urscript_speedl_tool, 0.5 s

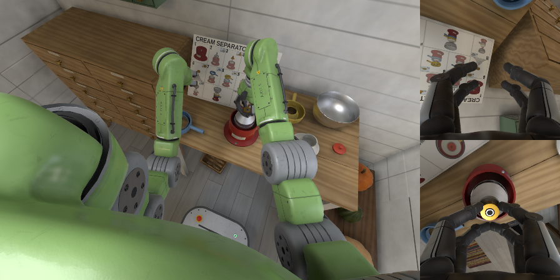R 148 560 443, 2 100 0, 69 -1 -72, 22, tips 19 -17 146, 18 21 147, -18 5 140, -18 -5 140. L -111 513 570, 0 77 64, -100 0 0, 43, tips 18 29 146, 18 -29 146, -18 -29 147, -18 29 146. Base. Camera 735, 0 88 48, 100 0 0

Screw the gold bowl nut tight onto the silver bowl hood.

speedl(in_tool([0.010, -0.019, -0.002, 0.02, 0.01, 1.60]), a=5) # right
rq_move(255) # right
set_thumb([0.000, -0.001, 0.007]) # right
set_index([0.000, 0.005, 0.013]) # right
set_middle([0.000, -0.002, 0.004]) # right
set_ring([0.000, 0.001, 0.004]) # right
speedl(in_tool([0.001, -0.003, -0.005, 0.00, 0.00, 0.00]), a=5) # left
rq_move(169) # left
set_thumb([0.000, 0.000, 0.000]) # left
set_index([0.000, 0.000, 0.000]) # left
set_middle([0.000, 0.000, 0.000]) # left
set_ring([0.000, 0.000, 0.000]) # left
set_base([0.000, -0.001, -0.004])
